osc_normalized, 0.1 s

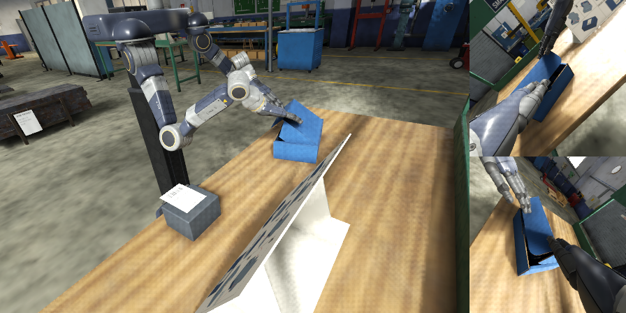R 547 -152 124, 11 1 -99, 63 77 7, 30, tips 56 104 75, 27 143 97, 5 154 102, -17 145 97, -40 123 85. L 428 68 115, 5 -3 -100, -92 40 -6, 29, tips 55 -104 74, 26 -143 96, 5 -153 102, -18 -144 97, -40 -120 89. Base. Camera 743 -905 521, -37 77 -53, 92 38 -8

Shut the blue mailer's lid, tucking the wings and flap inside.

[-0.008, 0.003, -0.011, 0.000, 0.000, 0.000, 0.40, 0.000, 0.000, 0.000, 0.000, 0.000, 0.000, 0.000, 0.000, 0.000, 0.000, 0.000, 0.000, 0.000, 0.000, 0.000, 0.026, 0.001, -0.039, 0.000, 0.000, 0.000, 0.39, 0.000, 0.000, 0.000, 0.000, 0.000, 0.000, 0.000, 0.000, 0.000, 0.000, 0.000, 0.000, 0.000, 0.000, 0.000, 0.000, 0.000, 0.000]
